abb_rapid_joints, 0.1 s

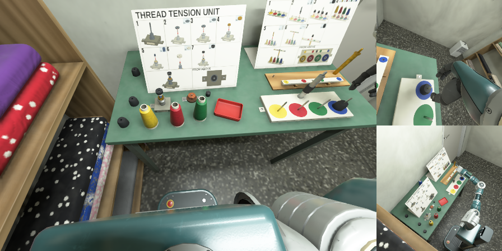R joints 105 80 -101 71 -125 105 -77, 416 -667 119, 0 0 -100, -47 -88 0, 45, tips 16 17 125, 24 77 126, 6 77 126, -10 42 60, -22 41 54. Torso joints 554. Base. Head -5 60. Camera 118 -12 479, 50 -4 -87, -9 -100 0
MoveAbsJ [105.2,79.7,-101.3,71.4,-124.9,105.4,-76.6], vmax, fine, tool0;
g_MoveTo 45.2;
Set_thumb [15.6,16.8,124.7];
Set_index [23.7,77.1,125.8];
Set_middle [6.2,77.0,125.8];
Set_ring [-10.0,41.5,59.6];
Set_little [-22.2,41.2,54.4];
Set_torso [554.5];
Set_base [0.0,0.0,0.0];
Set_head [-5.0,60.1];

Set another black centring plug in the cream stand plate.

MoveAbsJ [114.7,77.7,-104.8,72.3,-125.8,109.5,-82.9], vmax, fine, tool0;
g_MoveTo 45.8;
Set_thumb [14.9,16.6,124.7];
Set_middle [6.2,76.8,125.7];
Set_ring [-10.0,40.2,64.9];
Set_little [-21.2,39.5,58.1];
Set_torso [553.3];
Set_base [0.0,-0.2,0.0];
Set_head [-4.9,60.0];
